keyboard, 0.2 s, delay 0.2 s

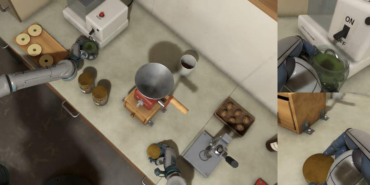R 188 1180 157, -52 81 28, 49 1 87, 33, tips 16 9 123, 14 83 123, 7 33 78, -9 29 71, -17 30 62. L -130 1145 642, 66 64 39, 51 0 -86, 64, tips 16 -8 123, 21 -89 123, 4 -86 123, -13 -84 119, -27 -84 106. Camera 1195, 9 93 35, 100 -10 0

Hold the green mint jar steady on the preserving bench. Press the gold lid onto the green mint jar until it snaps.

R> d1 r3 s1 q1 x16 middle 0 0 -1 ring 0 0 -1 little 0 0 -1 L> a4 r9 s3 x15
